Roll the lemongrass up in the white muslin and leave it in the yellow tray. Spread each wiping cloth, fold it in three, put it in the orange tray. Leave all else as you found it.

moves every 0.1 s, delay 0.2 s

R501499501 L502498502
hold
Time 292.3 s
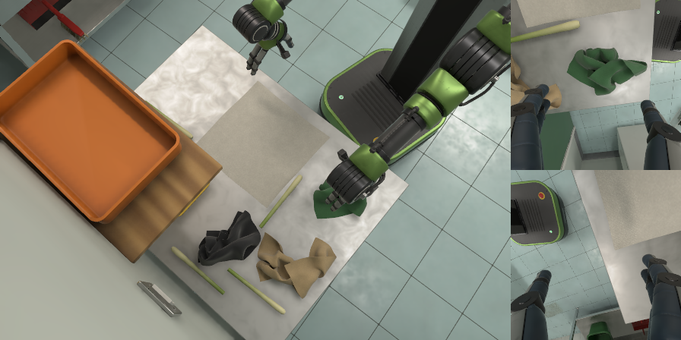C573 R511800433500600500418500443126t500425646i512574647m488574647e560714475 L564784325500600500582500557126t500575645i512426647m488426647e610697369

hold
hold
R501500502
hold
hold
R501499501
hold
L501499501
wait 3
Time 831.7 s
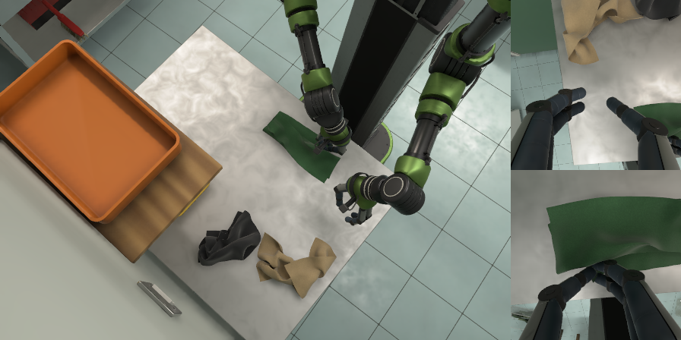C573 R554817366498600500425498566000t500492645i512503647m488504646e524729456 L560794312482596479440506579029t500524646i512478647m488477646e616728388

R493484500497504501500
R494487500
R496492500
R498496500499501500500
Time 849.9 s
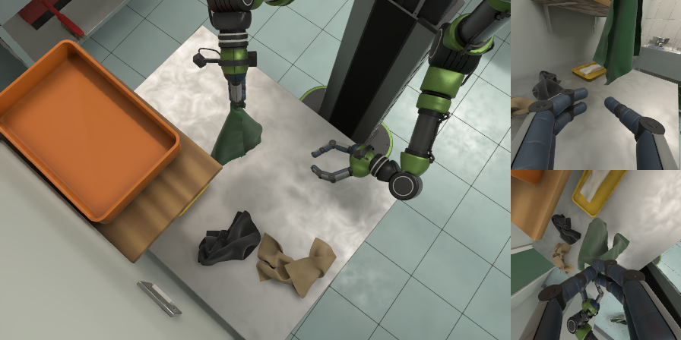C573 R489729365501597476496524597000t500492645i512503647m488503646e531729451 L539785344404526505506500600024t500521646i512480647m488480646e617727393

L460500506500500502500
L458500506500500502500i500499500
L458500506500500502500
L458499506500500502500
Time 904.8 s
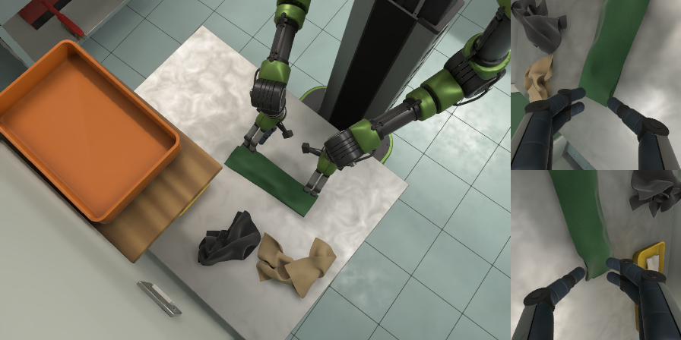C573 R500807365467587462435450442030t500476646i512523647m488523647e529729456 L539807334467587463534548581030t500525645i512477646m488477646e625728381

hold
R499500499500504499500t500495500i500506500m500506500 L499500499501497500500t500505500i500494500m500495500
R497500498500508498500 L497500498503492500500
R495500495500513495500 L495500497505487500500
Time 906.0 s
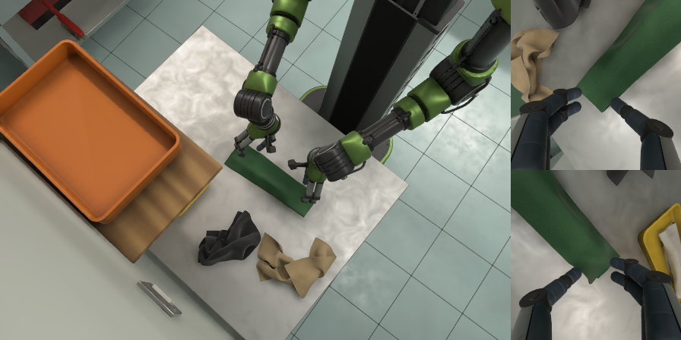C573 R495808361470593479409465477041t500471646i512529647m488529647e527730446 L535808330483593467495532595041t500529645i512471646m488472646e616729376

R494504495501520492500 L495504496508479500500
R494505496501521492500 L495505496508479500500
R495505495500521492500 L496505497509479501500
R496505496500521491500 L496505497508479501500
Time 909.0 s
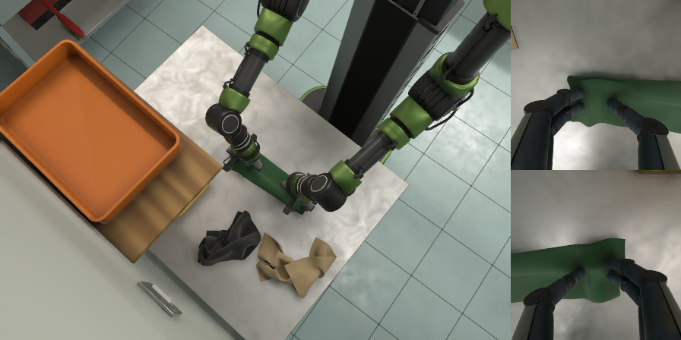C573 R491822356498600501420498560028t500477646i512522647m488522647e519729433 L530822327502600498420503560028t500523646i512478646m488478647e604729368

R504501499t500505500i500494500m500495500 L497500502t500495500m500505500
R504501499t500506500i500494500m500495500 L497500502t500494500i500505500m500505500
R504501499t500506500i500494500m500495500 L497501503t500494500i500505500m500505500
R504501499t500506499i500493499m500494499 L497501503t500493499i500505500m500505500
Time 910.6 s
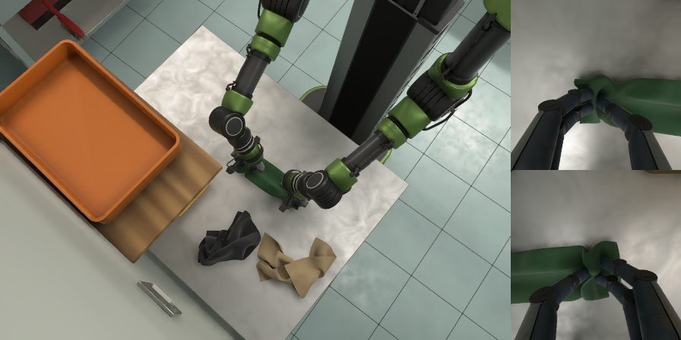C573 R493822354498600501420497560008t500483645i512513646m488503647e519729432 L528822329502600498420503560001t500508646i512490647m488491647e603729367

Rt500522489m500484491
Ri500486493
hold
hold
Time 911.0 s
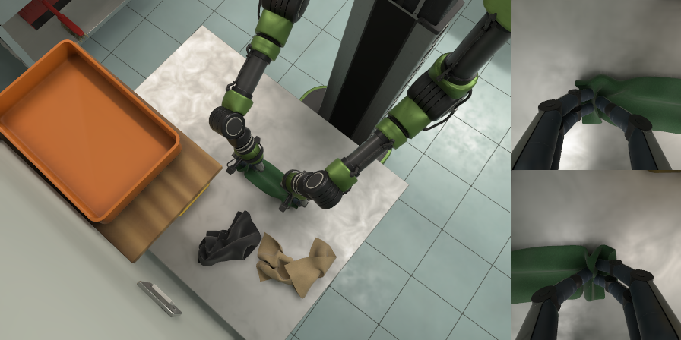C573 R494822354498600501420498560000t500487644i512507644m488501645e519729432 L528822329502600498420502560000t500508646i512490647m488491647e603729367

R501498500 L500500501
R501497500 L500498502
R502494500 L500495502
R502491500 L499492502
R502488499499501500500 L499488501500500501500
R502485500i500487494 L499485501500501502500
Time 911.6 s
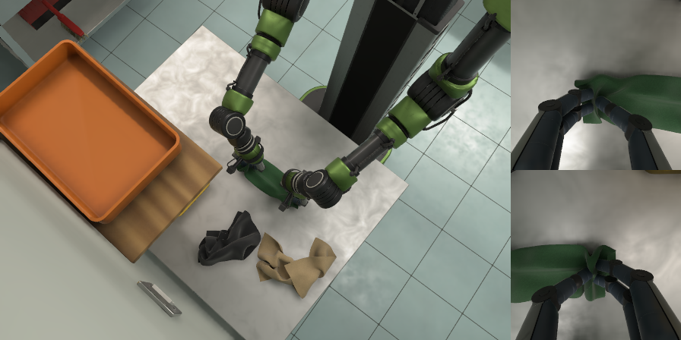C573 R494820354498600501420498560000t500488643i512507644m488501645e520729433 L527820329502600498420502560000t500508646i512490647m488491647e603729368

R502482500498502500500 L499482501499502502500
R503480501497502501500 L499479500499502503500
R502478502497502501500 L498477499498502503500
R502478502497502501500 L499478499499502503500
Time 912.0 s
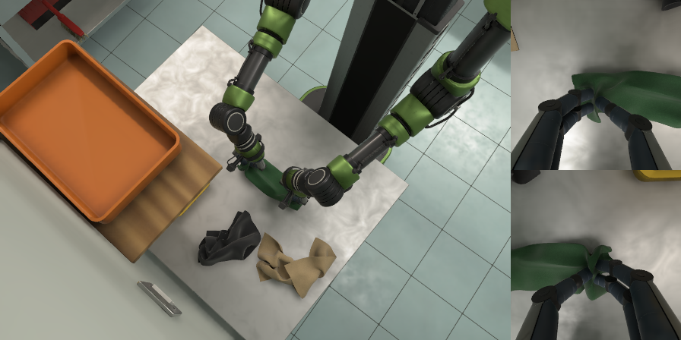C573 R494815354498600499421499562000t500488643i512507644m488501645e521729436 L527815329499600498421501561000t500508646i512490647m488491647e606730369

R502481502 L499482499499502502500
R501486501498501500500 L499487500
L499492500
hold
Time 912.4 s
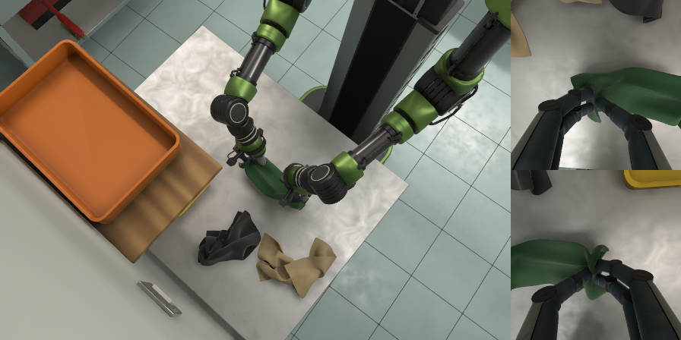C573 R495808354497600496422500563000t500488643i512507644m488501645e524730440 L526808329497600497422500563000t500508646i512490647m488491647e607730371

hold
hold
hold
hold
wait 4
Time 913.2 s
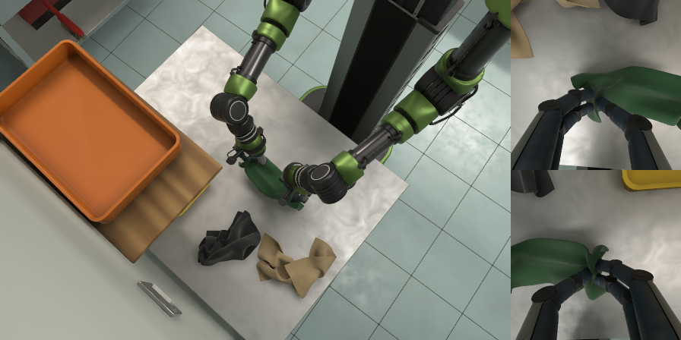C573 R495807354497600496423500563000t500488643i512507644m488501645e524730441 L526807329497600497423500563000t500508646i512490647m488491647e607730371

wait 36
R501490501 L501491500
R501480500500501500500 L500481500
R501467500 L500467499499501500500
R501457500500502500500 L500457499
R501451500 L499451498500502500500
R501449500500502500500 L499449497500502500500
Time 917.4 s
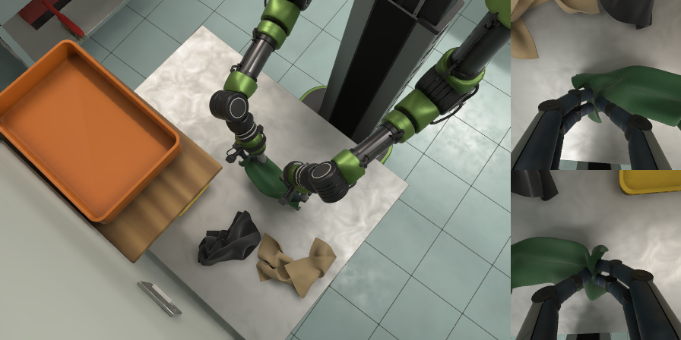C573 R495800354497600496423500564000t500488643i512507644m488501645e525730442 L526800328496600496423500564000t500508646i512490647m488491647e609730372

R500448499 L499448497500502500500
R500448498 L499448497
R500450498500501500500 L499450497
R500452498 L499452497500501500500
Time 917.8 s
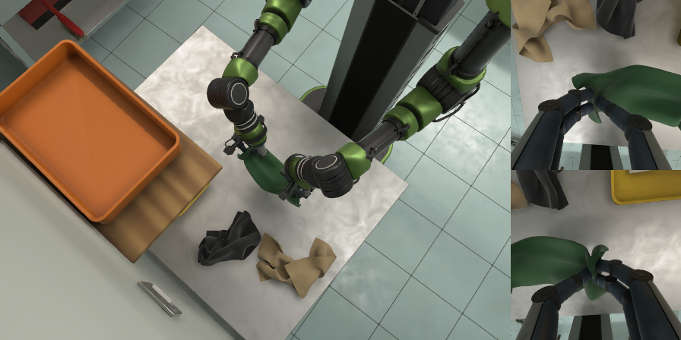C573 R495782354497600495424500565000t500488643i512507644m488501645e525730443 L525782327496600496424500565000t500508646i512490647m488491647e608730372

R500453498 L499453497
R499453497500500501500 L499453497
R499453496 L499453497499500500500
R499455496 L499455496
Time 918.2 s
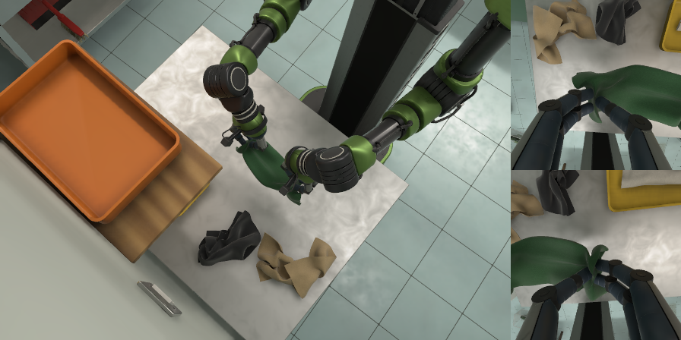C573 R495766353497600495425501566000t500488643i512507644m488501645e524730440 L524766326496600496425500566000t500508646i512490647m488491647e605730369

R499463497 L500463497
R499473498 L500473498
R500485499 L500484499
hold
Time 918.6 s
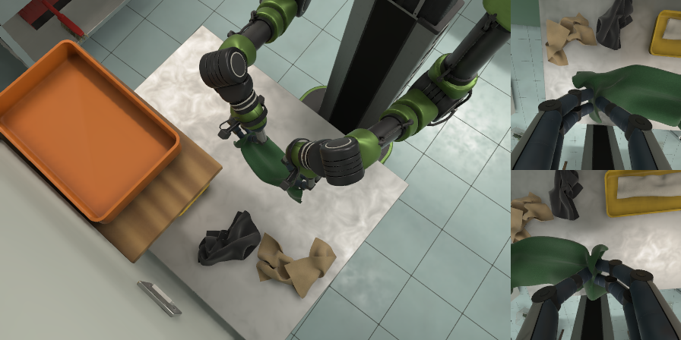C573 R494751351496600495425500566000t500488643i512507644m488501645e521729435 L524751325495600495425500566000t500508646i512490647m488491647e601729366

hold
R501499501499500500500
hold
L501500501
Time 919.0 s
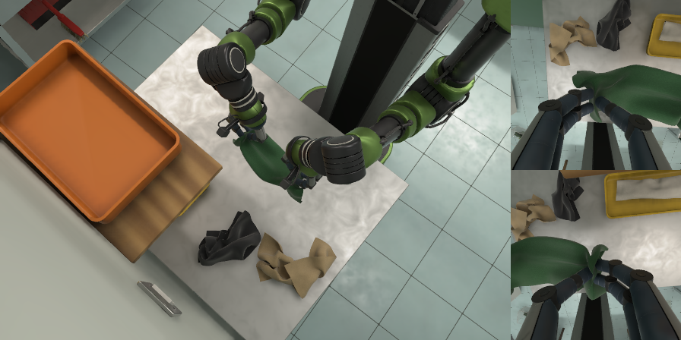C573 R494749351496600495425500566000t500488643i512507644m488501645e520729434 L524748324496600495425500566000t500508646i512490647m488491647e600729365

hold
hold
hold
hold
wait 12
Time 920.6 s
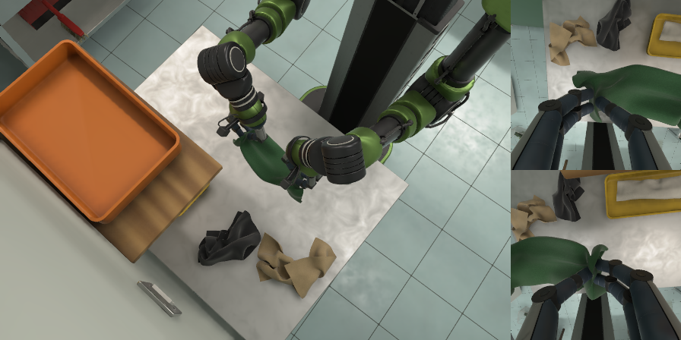C573 R494749351496600495425500566000t500488643i512507644m488501645e520729434 L524749324496600495425500566000t500508646i512490647m488491647e601729365

hold
hold
hold
hold
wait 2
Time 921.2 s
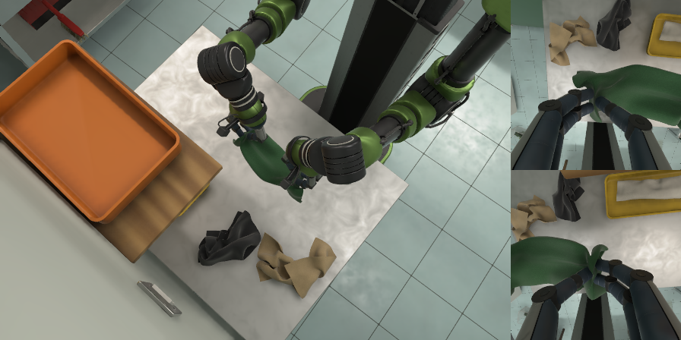C573 R494749351496600495425500566000t500488643i512507644m488501645e520729434 L524749324496600495425500566000t500508646i512490647m488491647e601729365

hold
hold
hold
hold
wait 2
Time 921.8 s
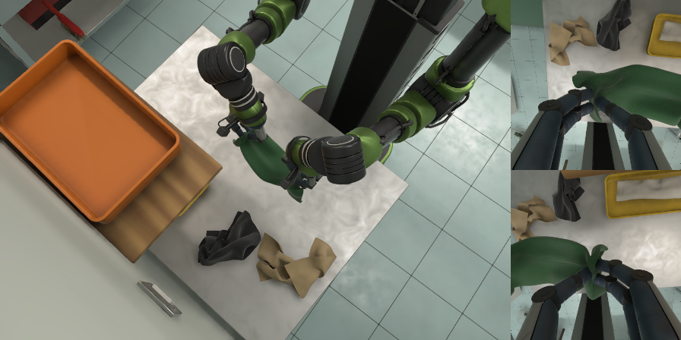C573 R494749351496600495425500566000t500488643i512507644m488501645e520729434 L524749324496600495425500566000t500508646i512490647m488491647e601729365

hold
hold
hold
hold
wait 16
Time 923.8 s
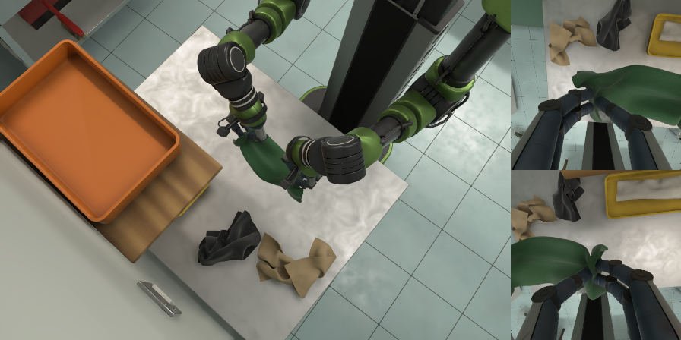C573 R494749351496600495425500566000t500488643i512507644m488501645e520729434 L524749324496600495425500566000t500508646i512490647m488491647e601729365

hold
hold
hold
hold
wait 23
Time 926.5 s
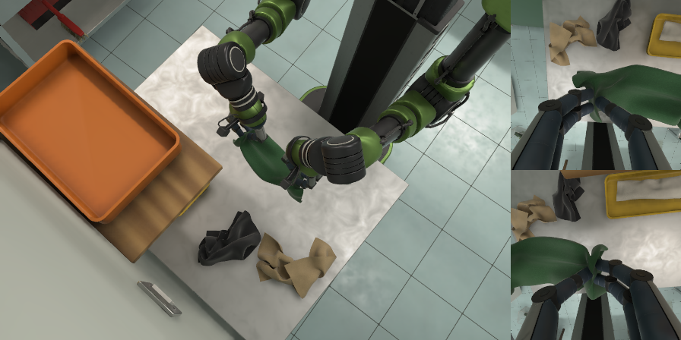C573 R494749351496600495425500566000t500488643i512507644m488502645e520729434 L524749324496600495425500566000t500508646i512490647m488491647e601729365

hold
hold
hold
hold
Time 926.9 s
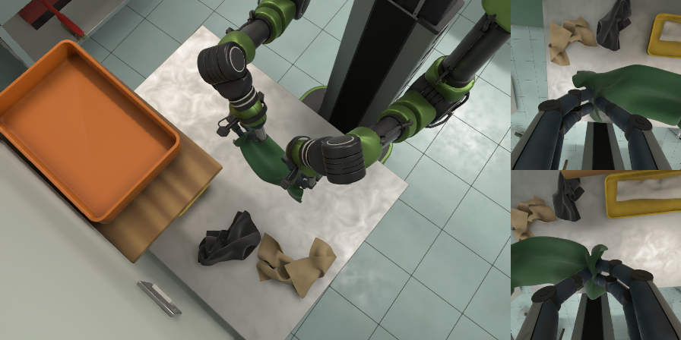C573 R494749351496600495425500566000t500488643i512507644m488502645e520729434 L524749324496600495425500566000t500508646i512490647m488491647e601729365

hold
hold
hold
hold
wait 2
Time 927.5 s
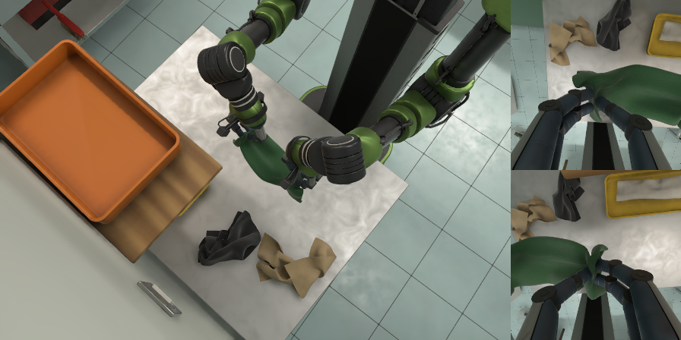C573 R494749351496600495425500566000t500488643i512507644m488502645e520729434 L524749324496600495425500566000t500508646i512490647m488491647e601729365

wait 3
R500491501498500502500 L501491501498500502500
R500481501497500503500 L500481501496500504500
R498468499494500506500 L498468500494500506500
R496459497492500507500 L496459498492500507500
R493454495490500509500 L493454495490500508500
R490453493489500509500 L489453493489500509500
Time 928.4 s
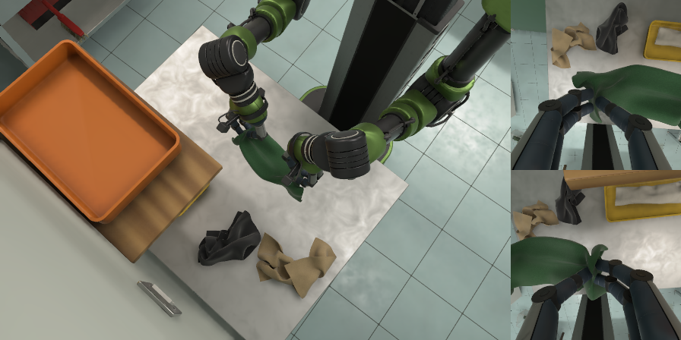C573 R493741350491599490425500566000t500488643i512507644m488502645e520729433 L523742324491599490425500566000t500508646i512490647m488491647e600729365

R486454491489500509500 L486454491489500509500
R482455489490500509500 L482455489490500509500
R475457487491500508500 L476457487491500508500
R470460485493500507500 L470460485493500506500
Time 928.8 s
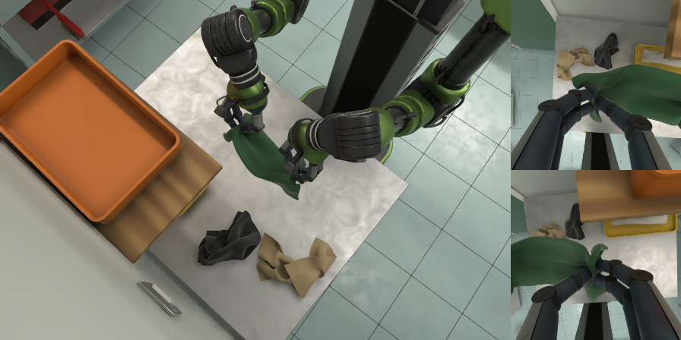C573 R489726347481596478425500566000t500488643i512507644m488502645e517728428 L519725321481596478425500566000t500508646i512490647m488491647e594728361

R464465485494500506500 L464464484493500506500
R459469485494500505500 L459469485494500506500
R454475488494500505500 L454475488494500506500
R451480491494500505500 L451480491494500505500
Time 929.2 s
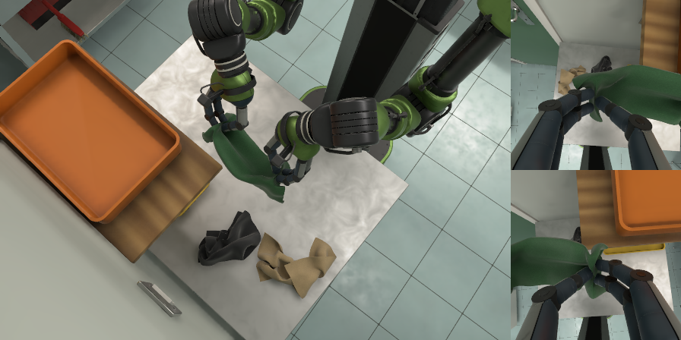C573 R478712341473591469425500566000t500488643i512507644m488502645e509724419 L508712315473591469425500566000t500508646i512490647m488491647e582724354

R448486496494500505500 L448486496494500504500
R446490500495500504500 L446489500495500504500
R445493505496500504500 L444493505496501504500
R444494509497501503500 L444494509496501504500
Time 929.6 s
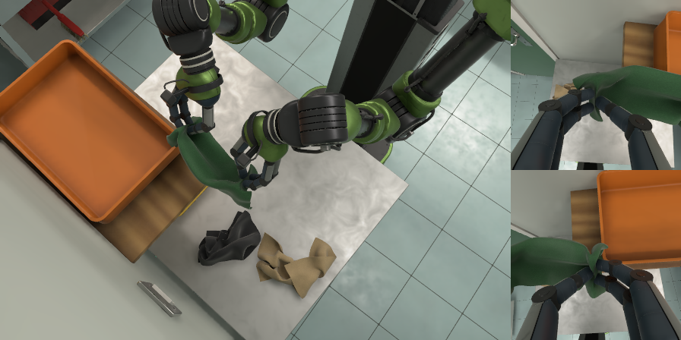C573 R460706338468588463425500566000t500488643i512507644m488502645e500721415 L490706312469588464425500566000t500508646i512490647m488491647e571719351

R445496514497501503500 L445496514496500504500
R447497519497500503500 L447497519
R449498524497500503500 L450499525497500503500
R451500529497500503500 L452501529497500503500
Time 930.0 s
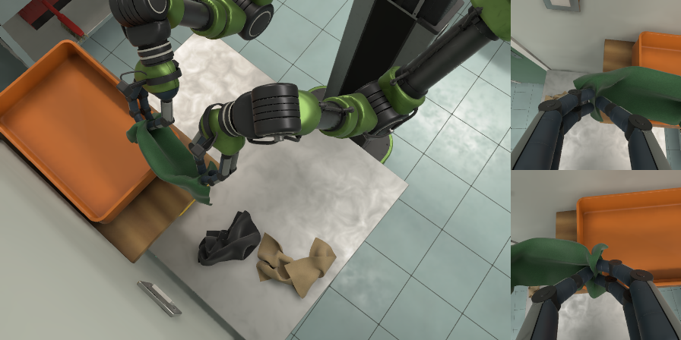C573 R440704341465585460425500566000t500488643i512507644m488502645e491718416 L470704315465585460425500566000t500508646i512490647m488491647e561714352

R453502532497500503500 L453503532497501503500
R454504533497500503500 L454504533497501503500
R455505533498501503500 L455506534497500503500
R456507533498501503500 L456508534498500503500
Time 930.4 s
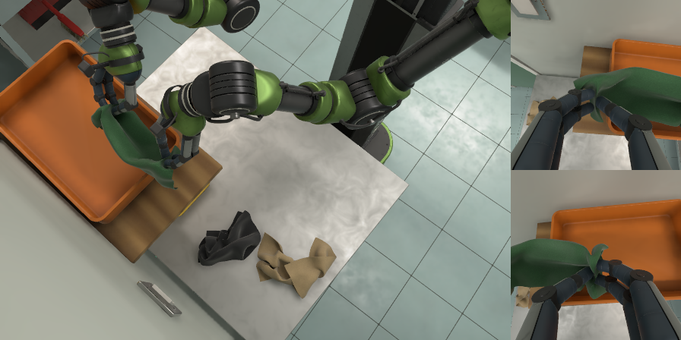C573 R423704351463582457425501566000t500488643i512507644m488502645e484716421 L453704325463583457425501566000t500508646i512490647m488491647e552709357

R461510530 L461511531
R466514527500500500500 L467514527
R473518522502500499500 L473519522501500500500
R479522518503500498500 L479522518502500499500
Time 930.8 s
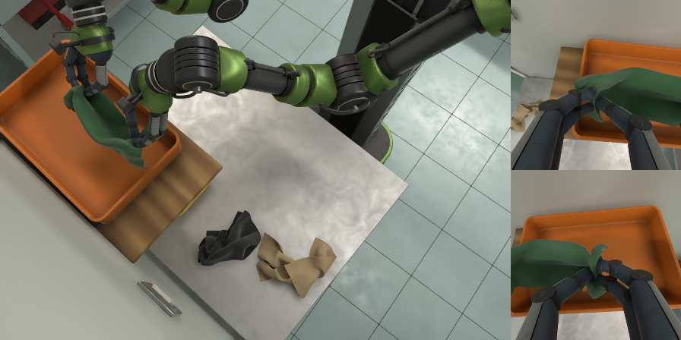C573 R407708362461580455425500566000t500488643i512507644m488502645e479715426 L437707336462581455425500566000t500508646i512490647m488491647e546705362

R486520513 L485521513503500499500
R491516509502500499500 L492517509502501499500
L497509505
R500503502
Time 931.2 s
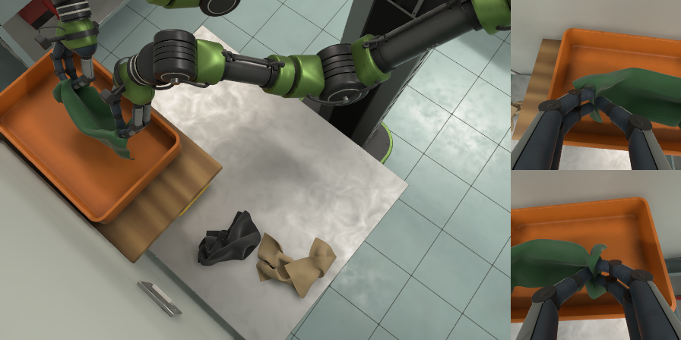C573 R400715368463582457425500566000t500488643i512507644m488502645e477714428 L430715342463582457425500566000t500508646i512490647m488491647e543702364

hold
hold
hold
hold
hold
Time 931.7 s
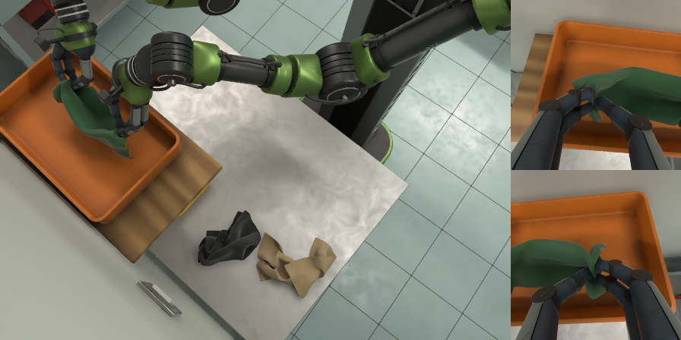C573 R399717369463583458425500566000t500488643i512507644m488502645e477714428 L429717343463583458425500566000t500508646i512490647m488491647e543702364

R503498500 L503498499
hold
hold
L502499500
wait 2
R501499500
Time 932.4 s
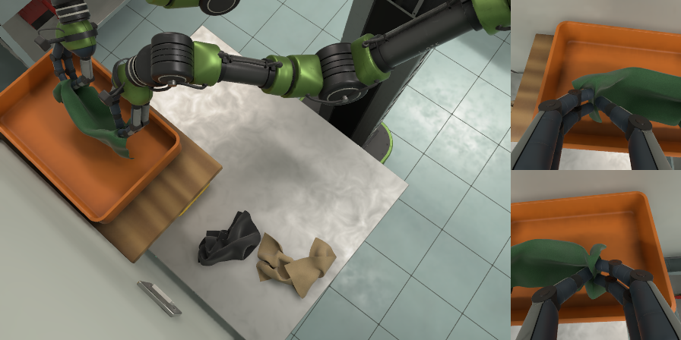C573 R399717369463583458425500566000t500488643i512507644m488502645e477714428 L429717343463583458425500566000t500508646i512490647m488491647e543702364

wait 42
R501503499501500499500 L502503500501500499500
R500507499502500498500 L501508499502500498500
R498513497503500497500 L499514496504500497500
R496517495504500496500 L496518494505500496500
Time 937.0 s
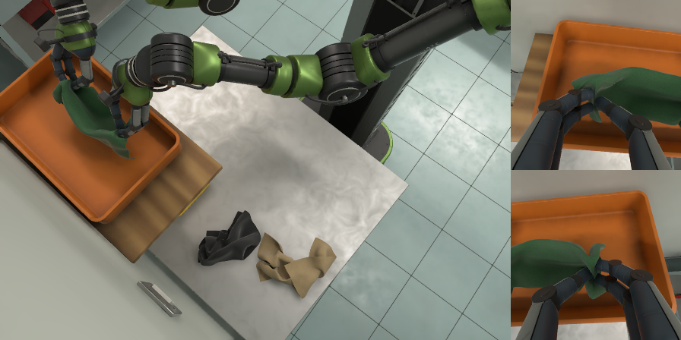C573 R399718369464584459425500566000t500488643i512507644m488502645e477714428 L429718343464583459425500566000t500508646i512490647m488491647e543702364

R493519492505500496500 L494518491505500496500
R492518489505500496500 L492517489505500496500
R490515487505500496500 L490515487505500497500
R489512485504500497500 L489513485505500497500
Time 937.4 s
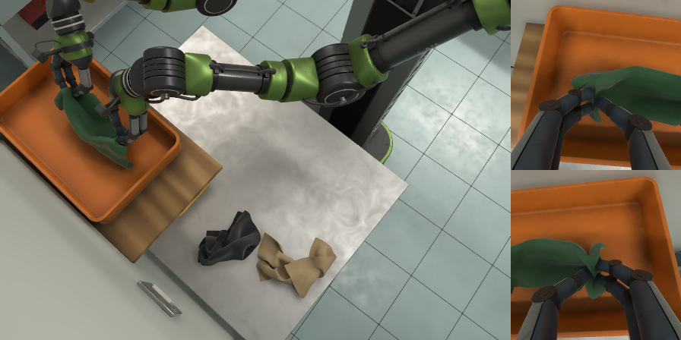C573 R396724367468587463425500566000t500488643i512507644m488502645e475712426 L426724340468587463425500566000t500508646i512490647m488491647e540699362

R488511485504500497500 L488511484505500497500
R488510484504500497500 L488510484504500496500
R489509485504500497500 L489509485503500497500
R491508487 L491508488
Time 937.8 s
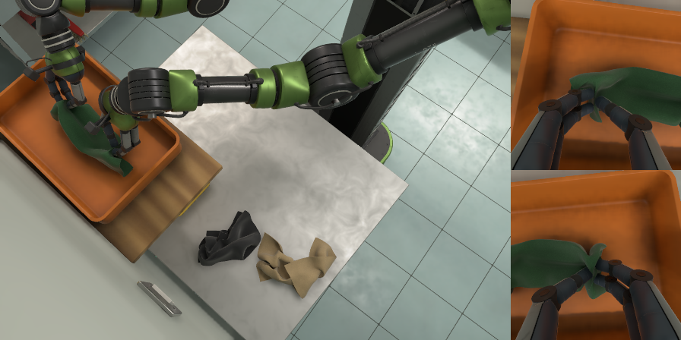C573 R391729361472590468425500566000t500488643i512507644m488502645e470707422 L422729335472591468425500566000t500508646i512490647m488491647e535692358

R492507489502500499500 L492507489502500499500
R493506490 L493506489
R493505490501500499500 L493505489
R493505489 L494505489501500499500
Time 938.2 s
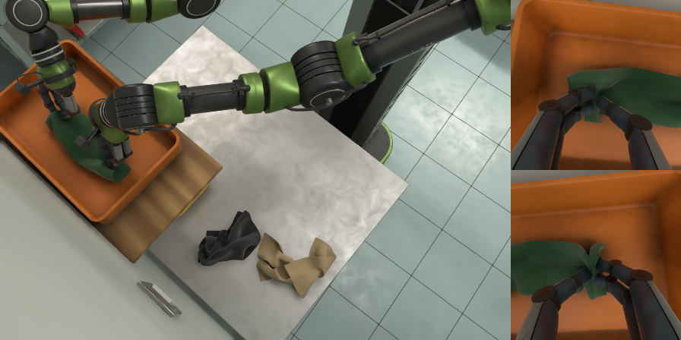C573 R388732357474592470425500566000t500488643i512507644m488502645e466703419 L418732330474592470425500566000t500508646i512490647m488491647e530684355

R493503491 L495503491
R496503493501500500500 L497502493501500500500
R498501496
hold
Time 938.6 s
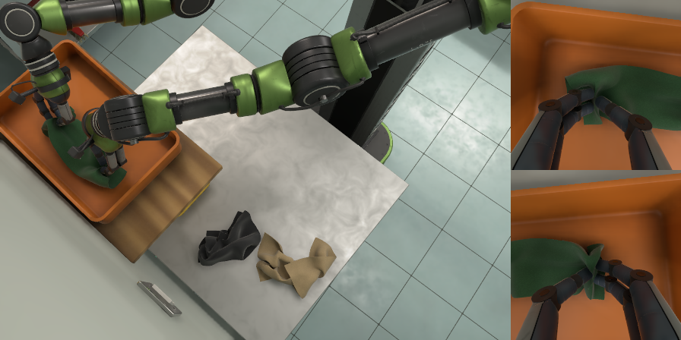C573 R385734354475593471425500566000t500488643i512507644m488502645e463699417 L415734327475593471425500566000t500508646i512490647m488491647e527676352

hold
hold
hold
R500499501t500520490m500484491 L503498499t500474484
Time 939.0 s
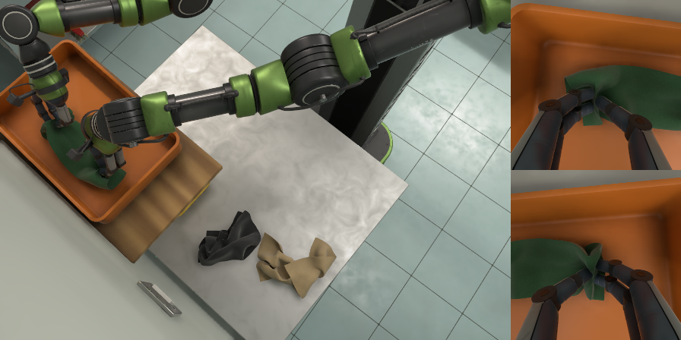C573 R384734353475593472425500566000t500488643i512507644m488502645e463699416 L415734327475593472425500566000t500508646i512490647m488491647e526676352

R499499502t500511494i500496497m500494495 L504498498t500485490i500511494m500511494
R499499503t500495500i500511501m500513500 L505498498t500506498i500494499m500493499
R499499503t500483502i500521502m500522501 L506498498t500521500i500482500m500481500
R499498503t500479503i500521502m500524502 L506498498t500525501i500479501m500479501
R499498503m500520501 L506498498t500519501i500484501
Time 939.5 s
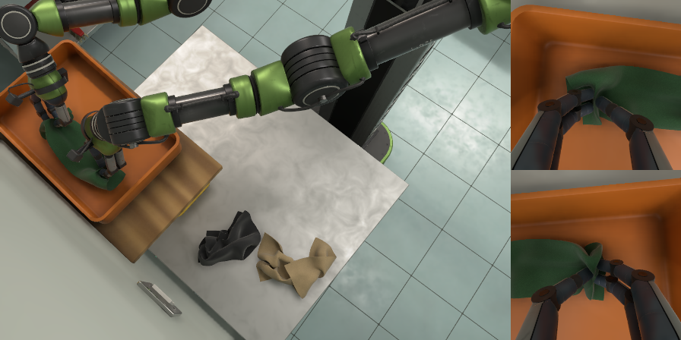C573 R384734354475593472425500566006t500486643i512513644m488507645e462698416 L415734326475593472425500566004t500510644i512488645m488488646e527677352

R499498503t500494501i500507501m500511501 L507499498t500507500i500493500m500493500
R499498503t500499500i500502500m500505500 L507498498
R499498503 L506498498
R499499503 L506498498
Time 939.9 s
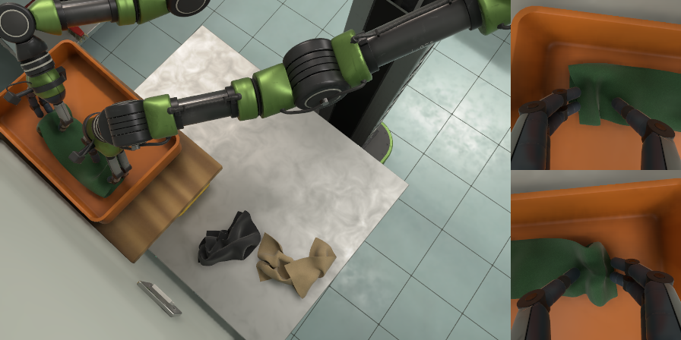C573 R382734355475593472425500566045t500468646i512530646m488529647e462698417 L416734325475593472425500566045t500532645i512470647m488470647e528679351

R499499503 L506499498
R499499503 L506499498
R499498503 L506499498
R499498503 L505498498
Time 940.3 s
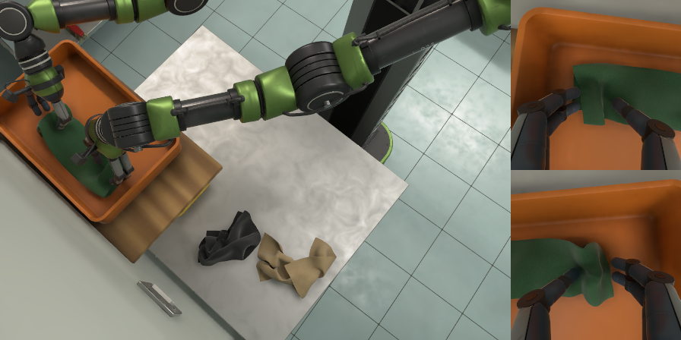C573 R381734356475593472425500566044t500469645i512530646m488530646e461697417 L418734324475593472425500566044t500531645i512470646m488470647e529681351

R500494503 L505494499
R501489503 L505489500
R502485503 L505486501
R502485502 L505485501
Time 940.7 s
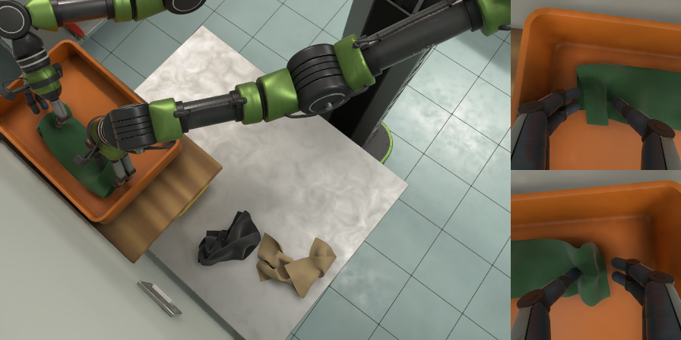C573 R381733357475593472425500566044t500469645i512530646m488530646e460697417 L418733323475593472425500566044t500531645i512470646m488470647e530682351

R502487502 L505487501
R502490501 L504490501
R502494501
hold
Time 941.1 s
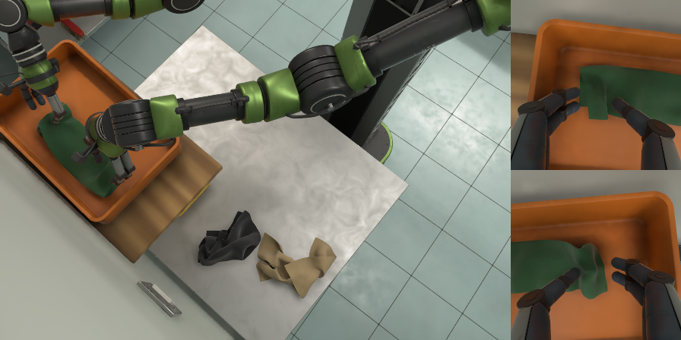C573 R381729357475593472425500566044t500469645i512530646m488530646e460696417 L419729324475593472425500566044t500531645i512470646m488470647e531683351

L502498500
hold
hold
hold
hold
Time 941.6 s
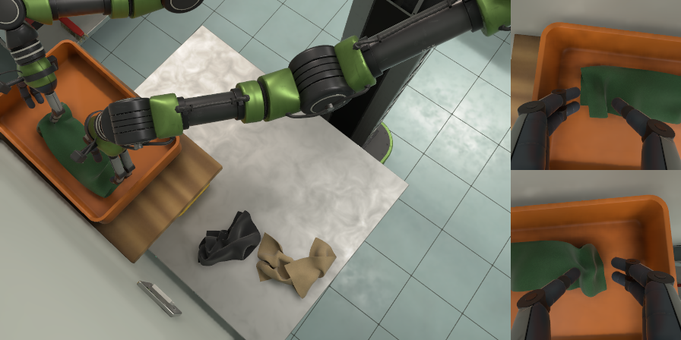C573 R381728358475593472425500566044t500469645i512530646m488530646e460696418 L419728324475593472425500566044t500531645i512470646m488470647e531683351

R503498500 L503499501
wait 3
R501500499501500498500t500504500i500497500m500496500 L501499502
R501502496503500497500t500505500i500496500m500495500 L498500504501501501500
R499504492506500495500t500505500 L495501508502501502500
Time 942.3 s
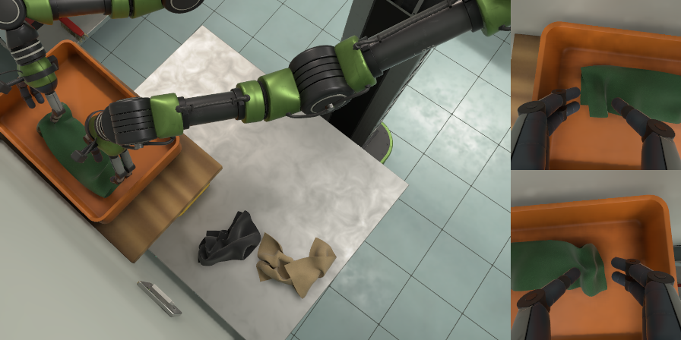C573 R381728357476593472425500566043t500469645i512530646m488529646e459696417 L419728324475593472425500566044t500531645i512470646m488470647e531683351

R498506489508500493500t500503500i500496500m500497500 L493503510503501502500
R498506490510500492500t500505499i500497500m500496500 L492505511504502503500
R499507492509500493500t500501500m500499500 L492505510504502504500
R501507496507500495500t500505499i500497500m500496500 L494507508504502504500
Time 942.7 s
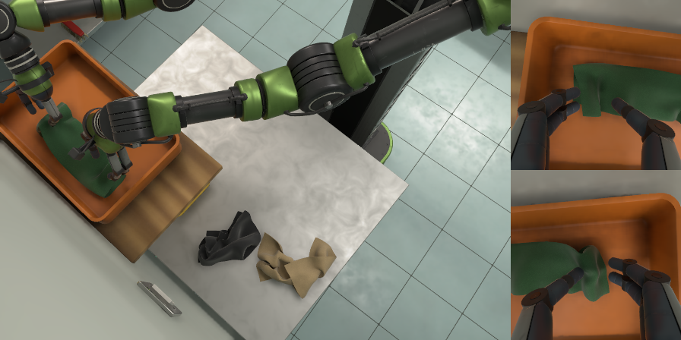C573 R380730354483597480425501566033t500475645i512525646m488524646e455688413 L416729327473593475426496567044t500531645i512470646m488470647e529681351

R503507499t500499500i500500501m500501500 L498509505504502503500
R503507501m500501500 L501509503
R503506501t500497501 L503508501
R503505501 L503506501
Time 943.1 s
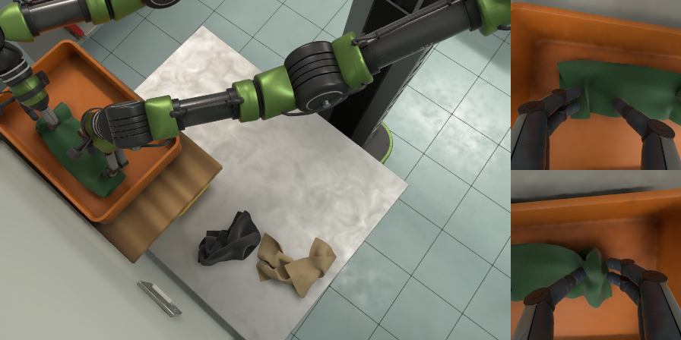C573 R379734354488598486425500566031t500476645i512524647m488523646e452682410 L414733329469593480428491568044t500531645i512470646m488470647e529679351

R502503500 L503505500
R502502500
L503502501
hold
